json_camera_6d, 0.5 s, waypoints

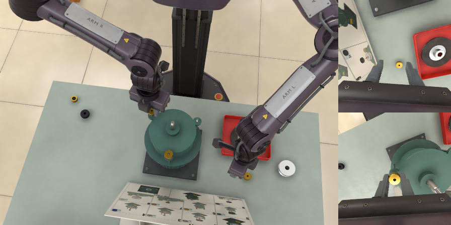R -55 -6 1033, 2 43 90, 91 37 -19, 24. L 225 181 1076, 2 42 91, 46 -81 37, 51. Base. Camera 1178, -2 -43 -90
{"right": {"position": [-0.055, -0.006, 1.033], "rotation": [0.415, -0.825, 0.384, 0.910, 0.367, -0.194], "gripper": 0.024}, "left": {"position": [0.225, 0.181, 1.076], "rotation": [-0.889, -0.409, 0.207, 0.458, -0.808, 0.371], "gripper": 0.051}, "base": [0.000, 0.000, 0.000]}

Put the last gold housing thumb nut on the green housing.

{"right": {"position": [-0.054, -0.006, 1.033], "rotation": [0.415, -0.825, 0.383, 0.909, 0.368, -0.194], "gripper": 0.012}, "left": {"position": [0.284, 0.204, 1.118], "rotation": [-0.998, -0.048, 0.043, 0.061, -0.904, 0.423], "gripper": 0.051}, "base": [0.000, 0.000, 0.000]}
